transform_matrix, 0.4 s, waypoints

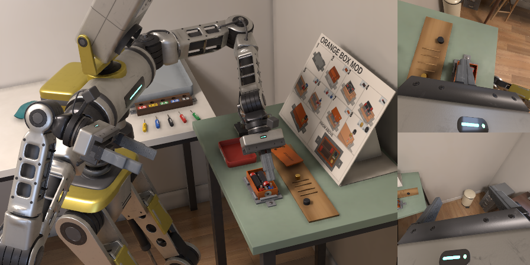R 310 -381 1251, 93 2 -37, 18 -90 39, 110. L 444 65 904, 35 -55 -75, -84 -54 0, 0. Base. Camera 772 -1229 1910, -32 78 -54, 94 32 -9
right matrix: 0.326 0.182 0.928 0.310 0.433 -0.901 0.025 -0.381 0.841 0.393 -0.373 1.251; gripper: 0.110
left matrix: 0.405 -0.843 0.354 0.444 -0.637 -0.538 -0.552 0.065 0.656 -0.002 -0.755 0.904; gripper: 0.000
base: 0.000 0.000 0.000

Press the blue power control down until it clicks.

left matrix: 0.483 -0.844 0.234 0.445 -0.762 -0.537 -0.361 0.066 0.431 -0.004 -0.903 0.905
